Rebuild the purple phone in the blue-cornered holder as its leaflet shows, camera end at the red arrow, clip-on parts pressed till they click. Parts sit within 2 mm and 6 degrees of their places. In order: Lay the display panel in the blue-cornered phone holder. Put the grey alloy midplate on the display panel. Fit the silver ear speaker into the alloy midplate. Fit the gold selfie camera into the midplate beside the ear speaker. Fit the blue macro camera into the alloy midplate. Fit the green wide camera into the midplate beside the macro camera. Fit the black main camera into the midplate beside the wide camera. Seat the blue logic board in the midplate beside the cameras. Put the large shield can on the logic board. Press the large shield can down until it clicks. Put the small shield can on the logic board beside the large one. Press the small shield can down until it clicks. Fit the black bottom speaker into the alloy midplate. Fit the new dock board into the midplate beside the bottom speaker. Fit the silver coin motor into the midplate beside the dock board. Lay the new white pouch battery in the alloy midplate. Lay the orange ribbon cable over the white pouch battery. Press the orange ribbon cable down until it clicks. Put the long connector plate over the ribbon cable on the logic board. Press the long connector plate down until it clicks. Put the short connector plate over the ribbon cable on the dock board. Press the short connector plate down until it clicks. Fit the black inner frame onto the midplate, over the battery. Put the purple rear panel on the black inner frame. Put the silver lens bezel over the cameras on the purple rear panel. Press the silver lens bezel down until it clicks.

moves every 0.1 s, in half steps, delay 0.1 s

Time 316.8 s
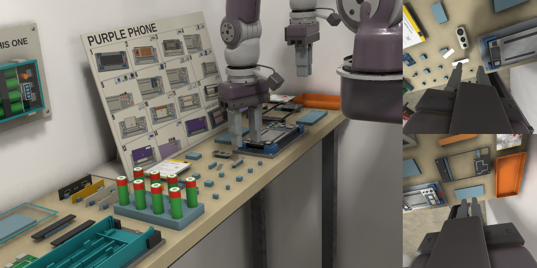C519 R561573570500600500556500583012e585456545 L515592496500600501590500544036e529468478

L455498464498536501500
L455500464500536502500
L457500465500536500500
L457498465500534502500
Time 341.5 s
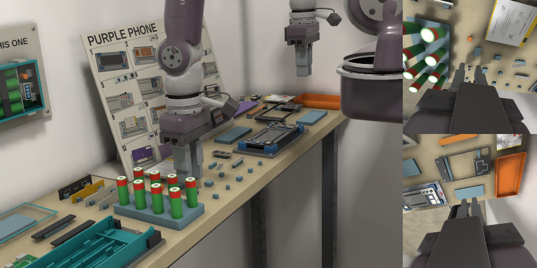C519 R561573570500600500556500583012e585456545 L487596462500600500555500583025e508472455

hold
L502500500
hold
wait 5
L502504500500500500492
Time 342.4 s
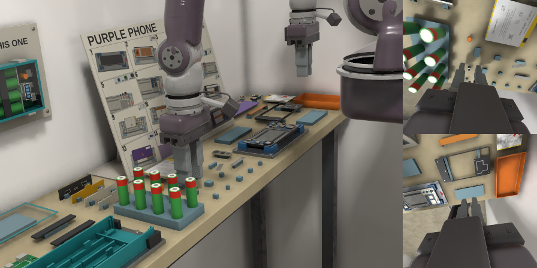C519 R561573570500600500556500583012e585456545 L487596462500600500555500583025e508472455

L502510499
L502514499
L502512499
L502508499
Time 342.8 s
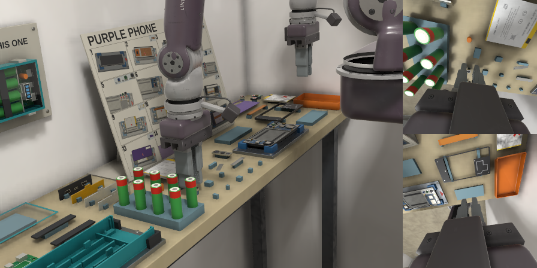C519 R561573570500600500556500583012e585456545 L487599462500600500555500583017e507474455

L500504498
L500502498
hold
hold
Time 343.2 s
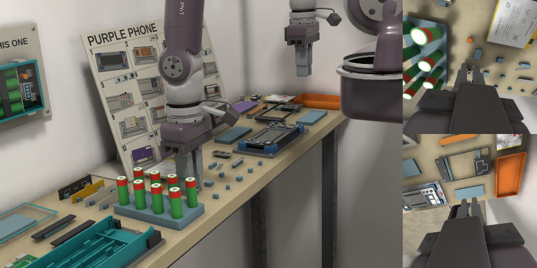C519 R561573570500600500556500583012e585456545 L487600462500600500555500583017e506475455

L502498500500500500490
hold
hold
hold
L500498498500500502497
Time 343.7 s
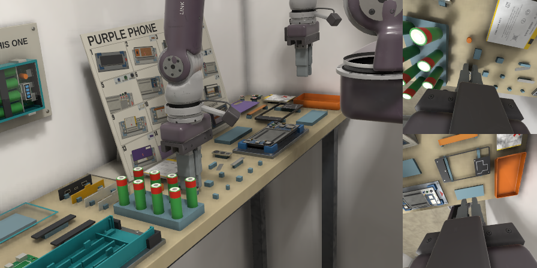C519 R561573570500600500556500583012e585456545 L487600462500600500555500583009e506475456

hold
hold
L502490500
L502482500
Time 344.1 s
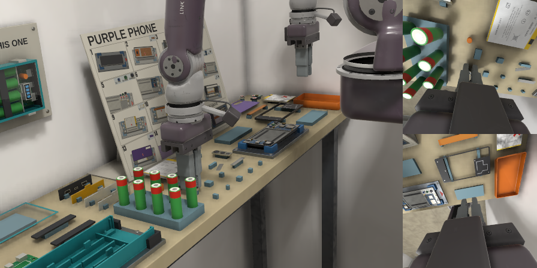C519 R561573570500600500556500583012e585456545 L487600462500600500555500583009e507475456

L504472501
L505468503
L512476517
L521486538
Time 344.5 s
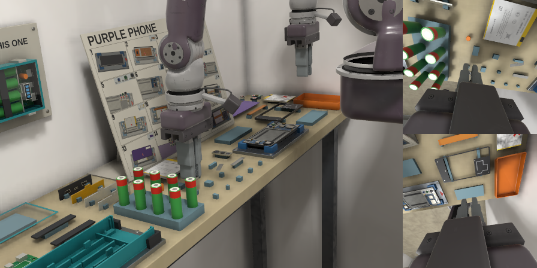C519 R561573570500600500556500583012e585456545 L488594463499600500555501583009e510471455

L533494560
L541498576
L545498583502500499500
L547498584
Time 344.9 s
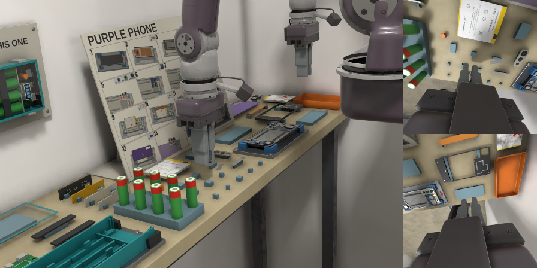C519 R561573570500600500556500583012e585456545 L495593477499600499555501583009e515469464

L547498584
L547500586
L547500586
L547500586
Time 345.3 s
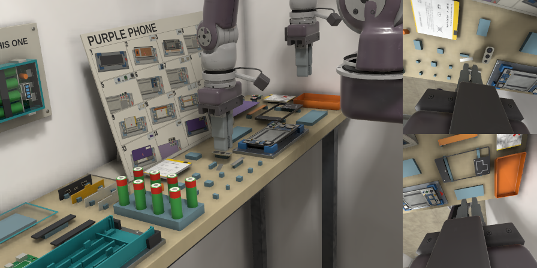C519 R561573570500600500556500583012e585456545 L505593496499600499555501583009e523470476

L544502581
L538504571
L532506555
L523506541
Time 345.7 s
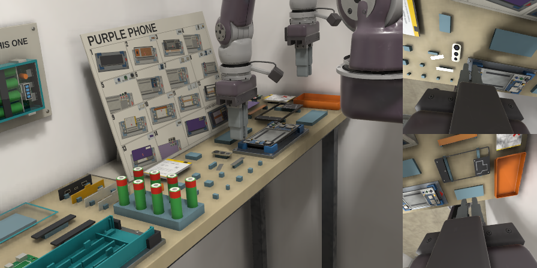C519 R561573571500600500556500583012e585456545 L514594513499600499555501583009e531473486

L513504522
L506502508
L501500502
hold
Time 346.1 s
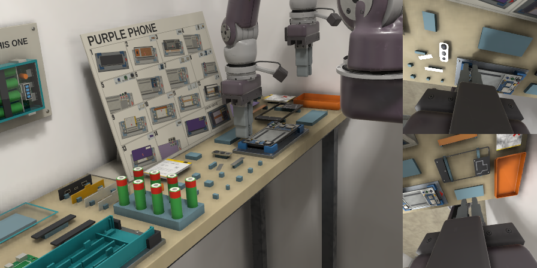C519 R561573571500600500556500583012e585456545 L516595518500600500555501583009e533475489

hold
L500498498
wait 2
L499498496
hold
L500498498
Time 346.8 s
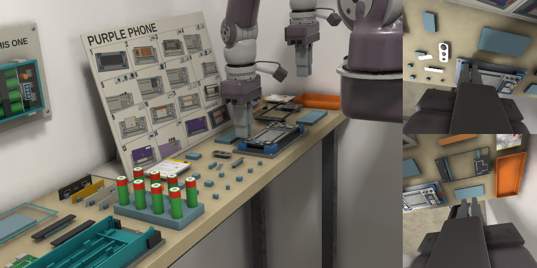C519 R561573570500600500556500583012e585456545 L516595518500600500555500583009e533475489

hold
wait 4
L501502496
L503504497
L503504497
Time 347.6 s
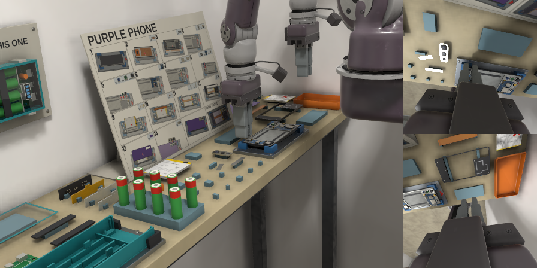C519 R561573570500600500556500583012e585456545 L516596518500600500555500583009e533475489

L503504497
L503504497
L500504498
hold
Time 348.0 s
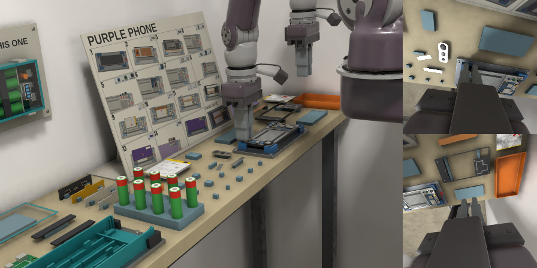C519 R561573570500600500556500583012e585456545 L516597517500600500555500583009e533476490

L498500500
L498500500
hold
hold
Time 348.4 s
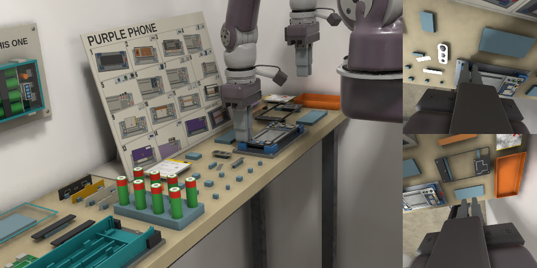C519 R561573570500600500556500583012e585456545 L516597518500600500555500583009e532477490

hold
L503498497
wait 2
L500500498
hold
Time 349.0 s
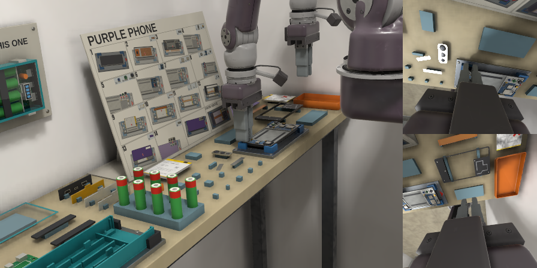C519 R561573570500600500556500583012e585456545 L516597518500600500555500583009e533477490

hold
hold
hold
L499500498
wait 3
L502500499
hold
hold
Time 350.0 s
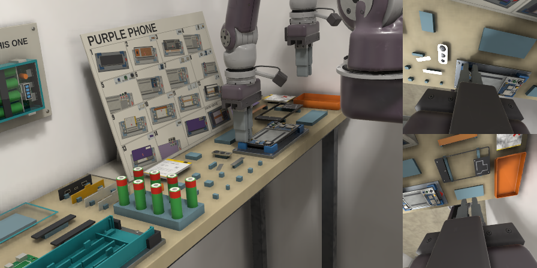C519 R561573570500600500556500583012e585456545 L516598518500600500555500583009e532477490

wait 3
L500500498500500500504
hold
L500496498
L501490496
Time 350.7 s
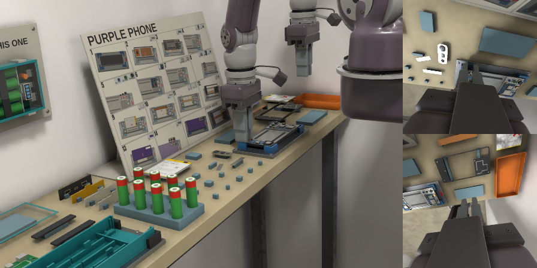C519 R561573570500600500556500583012e585456545 L516598518500600500555500583013e532477490

L501480496
L500474498500504500500
L495476495500514500505
L486486488500526500500
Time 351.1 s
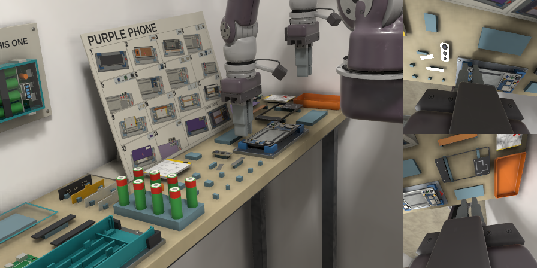C519 R561573570500600500556500583012e585456545 L516594517500600500558500582015e533474489

L478494482500534500500
L469498476500536500500
L464498472500536500500
L464498470500536500500
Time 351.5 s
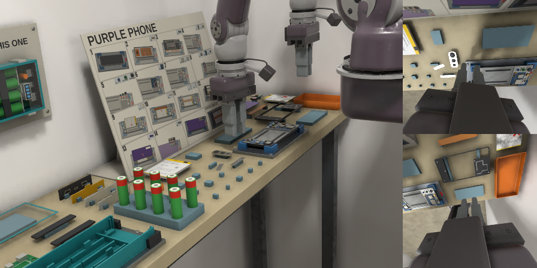C519 R561573571500600500556500583012e585456545 L510593513500600500576500564018e530473486

L464498470500536502500
L462498472500536502500
L462498472500536500500
L464500472500536500500
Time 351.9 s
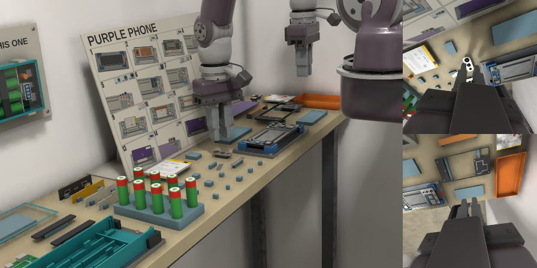C519 R561573570500600500556500583012e585456545 L503592508500600500590500544018e525473482

L464500472500536502500
L464498472500536502500
L464498472500536502500
L464498472500536502500
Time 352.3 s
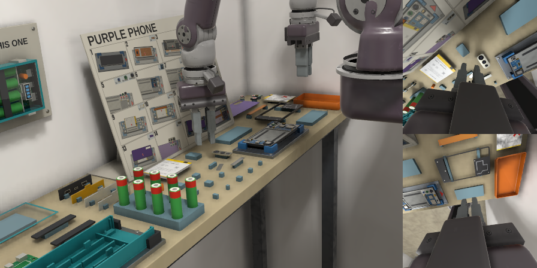C519 R561573570500600500556500583012e585456545 L493592501501600500599499514018e520474478

L464498472500536502500
L464498472500536500500
L464498472500536500500
L464500472500536502500
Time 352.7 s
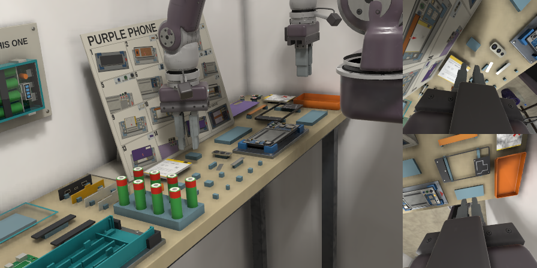C519 R561573570500600500556500583012e585456545 L485592496501600500599499486018e515475474

L466504473500536502500
L469510476500534502500
L474514481500534502500
L479514484500532502500
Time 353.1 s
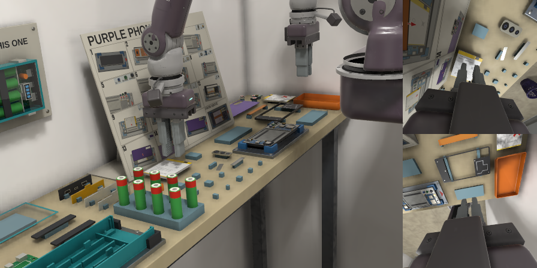C519 R561573570500600500556500583012e586456545 L477594490500600500591500459018e510477470

L486508488500524500500
L493504494500514500500
L499502498500506502500
hold
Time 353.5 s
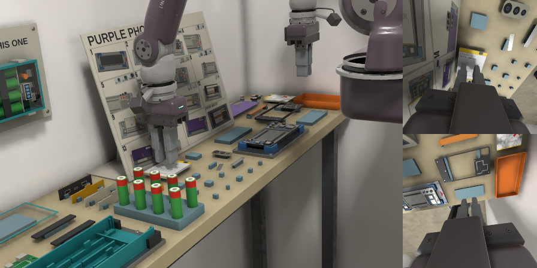C519 R561573570500600500556500583012e586456545 L474596488501600500584499445018e507479469

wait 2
L502498499
hold
L504498499
hold
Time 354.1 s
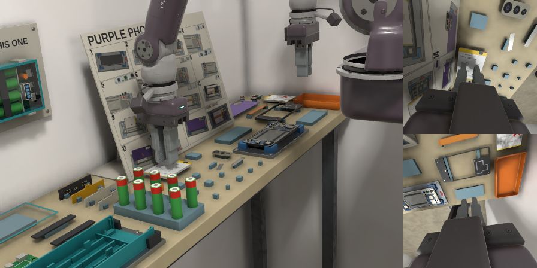C519 R561573570500600500556500583012e585456545 L475596488500600500583500445018e507479469

hold
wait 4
L500504498502500500482
L500508498
L500510498500500500500
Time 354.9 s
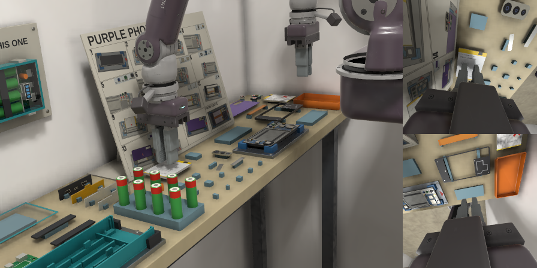C519 R561573570500600500556500583012e585456545 L475597488500600500583500445000e507480469

L500510498
L500508498
L502506499
L502504499
